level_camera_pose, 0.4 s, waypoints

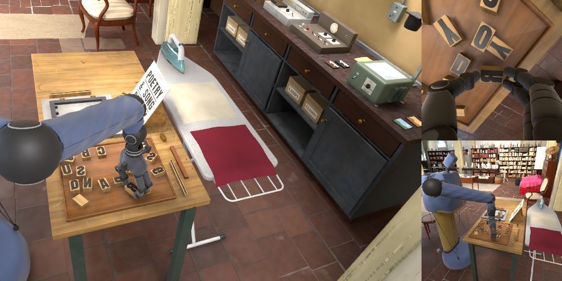R -111 997 849, 0 100 1, 81 0 -59, 46, tips 0 -35 176, 15 34 178, -15 34 178. Base. Camera 1917, 12 64 76, 98 -18 0
R472749462500600501581500441046t500500500i500500500m500500500 B500500500

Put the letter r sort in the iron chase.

R468743471500600501572500430032t500509498i500492498m500493499
